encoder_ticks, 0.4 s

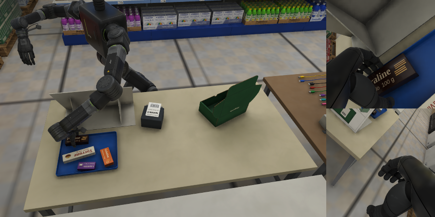R joints 54 67 -51 112 99 -67 -33, 402 -243 986, 0 0 -100, 34 94 0, 64, tips 15 7 124, 21 86 125, 4 87 125, -12 87 121, -28 88 109. L joints 70 52 -95 58 124 -83 -123, 429 373 811, 0 0 -100, 50 87 0, 65, tips 15 -7 124, 21 -86 125, 4 -88 125, -12 -86 121, -27 -89 109. Torso joints 335. Base. Camera 555 1268 1843, -45 -55 -71, -79 62 2
2660,2814,1465,3321,3169,1286,1667,64,15,7,124,21,86,125,4,87,125,-12,87,121,-28,88,109,2843,2634,967,2702,3460,1104,648,65,15,-7,124,21,-86,125,4,-88,125,-12,-86,121,-27,-89,109,335,0,0,2048

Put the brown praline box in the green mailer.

2661,2813,1465,3320,3168,1285,1668,64,15,7,124,21,86,125,4,87,125,-13,87,122,-28,88,109,2832,2613,973,2640,3462,1087,612,65,15,-7,124,21,-86,125,5,-86,125,-12,-86,121,-27,-89,109,335,0,0,2048
